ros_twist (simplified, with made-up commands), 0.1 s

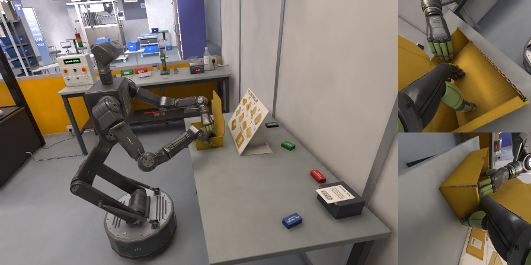R 574 -115 807, 64 -1 -77, 0 100 -1, 5, tips 12 49 124, 21 69 125, 4 70 124, -13 70 121, -27 70 109. L 557 63 798, 9 1 -100, 2 100 1, 80, tips 15 1 124, 20 -94 125, 4 -94 125, -12 -95 122, -27 -93 108. Base. Camera 388 -1276 1530, 8 88 -47, 99 -13 -8

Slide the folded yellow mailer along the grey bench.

right_twist: {linear: {x: -0.001, y: -0.009, z: -0.001}, angular: {x: 0.00, y: 0.00, z: 0.00}}
right_gripper: {position: 0.000}
right_thumb: {thumb_x: 0.000, thumb_y: 0.000, thumb_z: 0.000}
right_index: {index_x: 0.000, index_y: 0.000, index_z: 0.000}
right_middle: {middle_x: 0.000, middle_y: 0.000, middle_z: 0.000}
right_ring: {ring_x: 0.000, ring_y: 0.000, ring_z: 0.000}
right_little: {little_x: 0.000, little_y: 0.000, little_z: 0.000}
left_twist: {linear: {x: -0.001, y: -0.009, z: 0.001}, angular: {x: 0.00, y: 0.00, z: 0.00}}
left_gripper: {position: 0.079}
left_thumb: {thumb_x: 0.000, thumb_y: 0.000, thumb_z: 0.000}
left_index: {index_x: 0.000, index_y: 0.000, index_z: 0.000}
left_middle: {middle_x: 0.000, middle_y: 0.000, middle_z: 0.000}
left_ring: {ring_x: 0.000, ring_y: 0.000, ring_z: 0.000}
left_little: {little_x: 0.000, little_y: 0.000, little_z: 0.000}
cmd_vel: {linear: {x: -0.001, y: -0.004}, angular: {z: 0.01}}
